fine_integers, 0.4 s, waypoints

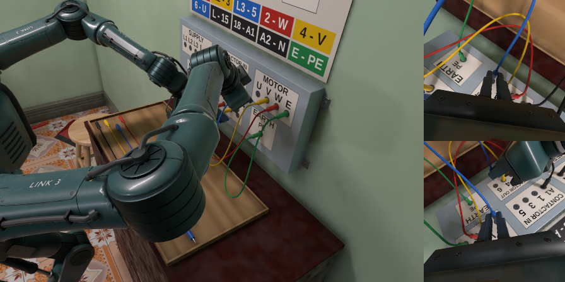R 618 -137 1100, 68 32 -66, 0 90 44, 11. L 618 -60 994, 66 -34 -66, 1 89 -45, 11. Base. Camera 190 -631 1465, 45 64 -62, 84 -54 5
61807,-13741,109955,2118,23431,5445,1080,61840,-6041,99383,-2052,23577,-5652,1080,0,0,0

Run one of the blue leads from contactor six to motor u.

62829,-13710,109937,2138,23410,5435,0,62850,-5962,99366,-2078,23563,-5627,0,2,-16,-3
